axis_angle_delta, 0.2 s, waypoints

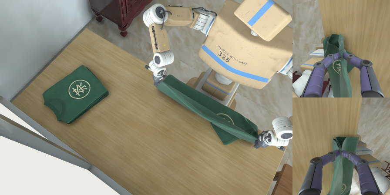R 342 -310 938, -23 0 -97, -97 0 23, 0, tips 0 -11 144, 0 6 144. L 349 316 938, -23 0 -97, 97 -1 -23, 0, tips 0 10 143, 0 -7 144. Base. Camera 906 -40 2117, -33 -22 -92, -56 83 1

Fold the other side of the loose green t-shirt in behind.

right position: 1.3 0.0 -1.4; rotation: 0.27 -0.96 -0.08 0.9; gripper: 0.0; thumb: 0.0 1.9 -1.0; index: 0.0 -2.7 -1.7
left position: 1.3 0.0 -1.4; rotation: 0.01 -1.00 -0.07 0.9; gripper: 0.0; thumb: 0.0 -1.8 -1.0; index: 0.0 2.7 -1.7
base: 0.0 0.0 0.0
